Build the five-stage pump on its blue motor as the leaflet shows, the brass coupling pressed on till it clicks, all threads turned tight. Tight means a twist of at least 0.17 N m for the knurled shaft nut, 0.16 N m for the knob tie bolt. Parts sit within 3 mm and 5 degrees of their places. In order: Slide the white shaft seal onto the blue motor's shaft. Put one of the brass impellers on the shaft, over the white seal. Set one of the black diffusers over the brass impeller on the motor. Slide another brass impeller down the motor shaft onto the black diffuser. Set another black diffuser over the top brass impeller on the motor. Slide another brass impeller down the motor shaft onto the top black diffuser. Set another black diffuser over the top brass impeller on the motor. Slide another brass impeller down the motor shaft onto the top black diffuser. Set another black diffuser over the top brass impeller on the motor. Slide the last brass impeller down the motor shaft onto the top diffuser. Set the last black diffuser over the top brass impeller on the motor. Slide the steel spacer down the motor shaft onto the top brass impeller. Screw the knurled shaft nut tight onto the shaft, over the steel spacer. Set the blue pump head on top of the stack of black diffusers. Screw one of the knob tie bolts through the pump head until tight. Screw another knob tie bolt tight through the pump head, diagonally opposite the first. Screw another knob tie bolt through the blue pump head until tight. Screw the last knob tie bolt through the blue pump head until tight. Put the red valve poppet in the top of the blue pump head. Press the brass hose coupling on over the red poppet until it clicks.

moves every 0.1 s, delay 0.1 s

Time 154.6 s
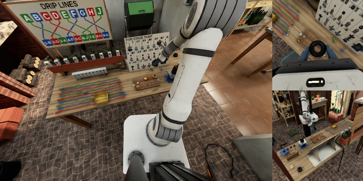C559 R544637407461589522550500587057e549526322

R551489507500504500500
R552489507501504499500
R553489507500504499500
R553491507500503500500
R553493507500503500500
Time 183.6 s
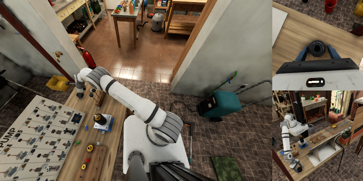C559 R361695357457589485466500594069e453591325

hold
R500500500500500500495
hold
R500500500500500500495
hold
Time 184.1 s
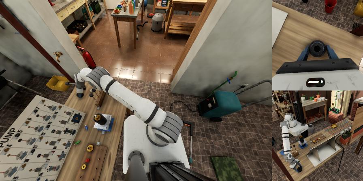C559 R361695357457589485466500594056e453591325

R500499500500500500495
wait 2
R500497500
R500491500
R500486499
R500484499
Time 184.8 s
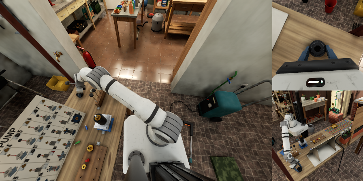C559 R361693357457589485466500594055e453588324

R501489500
R501495500
hold
hold
hold
hold
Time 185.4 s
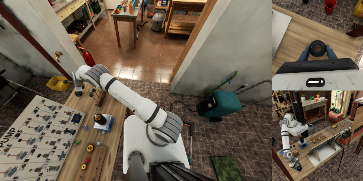C559 R361689357457589485466500594055e453586324

R500493499500497500500
R501486498500494500500
R505477495500489500500
R510471491500485500500
R514468487500483500500
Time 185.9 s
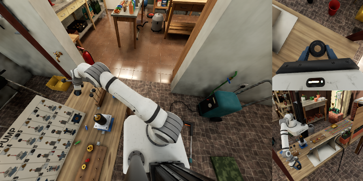C559 R363682355459589480455500589055e455583324

R517469483500482500500
R519472481500481500500
R521473480499481499500
R523475479499482499500
R524477478500482500500
